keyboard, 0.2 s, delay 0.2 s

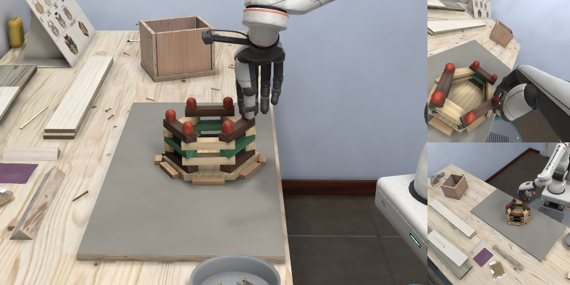R 70 592 1465, 0 100 0, -4 0 100, 14, tips 20 50 175, 30 88 178, 6 84 176, -18 84 173, -39 86 155. Base. Camera 736, 0 42 91, 100 1 0

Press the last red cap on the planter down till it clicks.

> z6 thumb 0 -3 0 index 0 2 0 middle 0 2 0 ring 0 2 0 little 0 2 0
